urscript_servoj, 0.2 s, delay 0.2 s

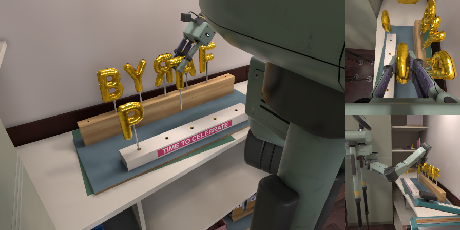R joints 63 83 -58 94 -57 100 -52, 693 -32 246, -5 68 -74, 100 8 0, 23. Torso joints 605. Camera 2 301 544, 78 -34 -53, -43 -90 -6
servoj([1.0927, 1.4444, -1.0064, 1.6341, -0.9928, 1.7457, -0.9144])
rq_move(205)
set_torso([0.605])

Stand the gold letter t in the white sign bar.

servoj([1.2862, 1.4880, -1.1005, 1.5953, -0.9052, 1.7941, -1.1152])
rq_move(225)
set_torso([0.609])
